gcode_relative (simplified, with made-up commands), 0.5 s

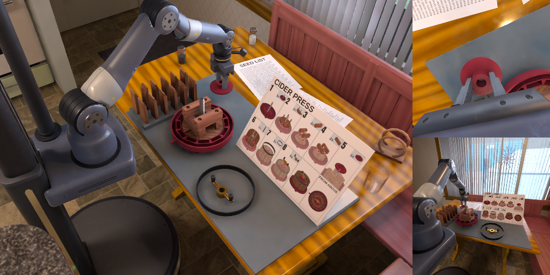R 630 153 845, 0 -1 -100, 0 -100 1, 38. Base. Camera -15 -916 1862, 32 60 -73, 88 -48 0

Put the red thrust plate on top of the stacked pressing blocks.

G91 G1 X-44.2 Y-38.0 Z84.6 A0.0 B0.0 C0.0 S30.3
